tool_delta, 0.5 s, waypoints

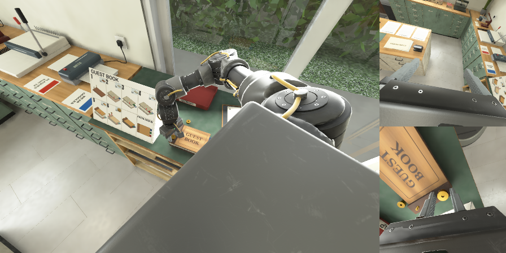R -86 691 403, 0 100 0, -66 0 -75, 35. L -641 129 -236, -75 56 36, 44 0 90, 110. Base. Head -46 56. Camera 755, 0 83 56, 100 0 0

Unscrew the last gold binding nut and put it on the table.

R500500501500500461465 L500500500 B500500500 E501500
